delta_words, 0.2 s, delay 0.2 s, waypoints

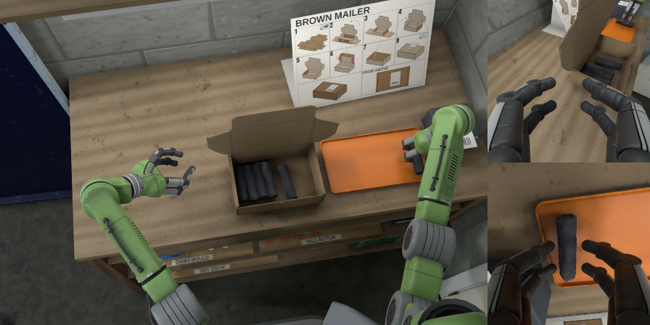R 501 1340 562, 0 100 9, -100 0 -6, 35, tips 18 -26 147, 18 25 146, -18 26 146, -18 -26 147. L -166 1197 465, 63 58 52, 63 0 -77, 35, tips 18 25 147, 18 -25 147, -18 -25 147, -18 26 146. Base. Camera 2204, -1 93 37, 100 1 0

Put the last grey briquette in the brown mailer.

R right 1 down 22 near 1 ccw 1 open 1i500500500m500500500r500501500 L right 0 cw 1 close 1t500500500i500500500m500499500r500501500 B500499500
